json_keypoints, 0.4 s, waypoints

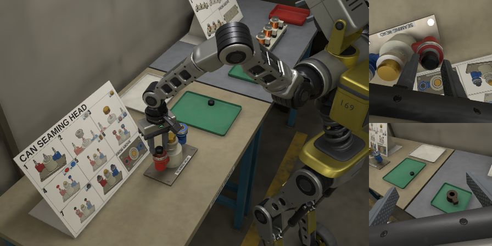R 374 -266 323, 50 80 -34, 86 -50 9, 110. L 280 551 134, 0 1 -100, 13 99 1, 36. Base. Camera -478 1060 1004, 59 -48 -65, -64 -77 -1
{"right": {"points": [313.7, -361.5, 364.0, 317.5, -233.4, 316.9, 429.5, -298.4, 328.8]}, "left": {"points": [279.6, 550.0, 254.1, 283.8, 579.0, 134.4, 276.4, 523.5, 133.8]}, "base": [0.0, 0.0, 0.000]}

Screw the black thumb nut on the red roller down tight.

{"right": {"points": [313.6, -361.4, 363.6, 317.4, -233.3, 316.5, 429.4, -298.2, 328.5]}, "left": {"points": [278.4, 550.5, 254.2, 280.4, 561.6, 134.3, 277.6, 541.8, 134.1]}, "base": [-0.2, 0.0, 0.000]}
